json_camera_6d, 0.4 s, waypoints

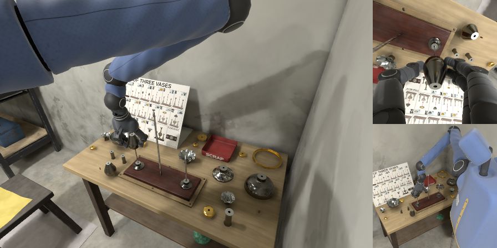R -244 87 968, 6 66 75, -98 -11 18, 46, tips 0 -35 176, 15 31 178, -15 36 178. Base. Camera 1493, -2 -84 -54
{"arm": {"position": [-0.244, 0.087, 0.968], "rotation": [-0.197, 0.746, -0.637, -0.978, -0.108, 0.176], "gripper": 0.046, "thumb": [0.000, -0.035, 0.176], "index": [0.015, 0.031, 0.178], "middle": [-0.015, 0.036, 0.178]}, "base": [0.000, 0.000, 0.000]}

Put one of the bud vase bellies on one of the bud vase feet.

{"arm": {"position": [-0.243, 0.148, 1.006], "rotation": [-0.196, 0.746, -0.636, -0.979, -0.109, 0.174], "gripper": 0.032, "thumb": [0.000, -0.024, 0.173], "index": [0.015, 0.022, 0.175], "middle": [-0.015, 0.027, 0.176]}, "base": [0.000, 0.000, 0.000]}
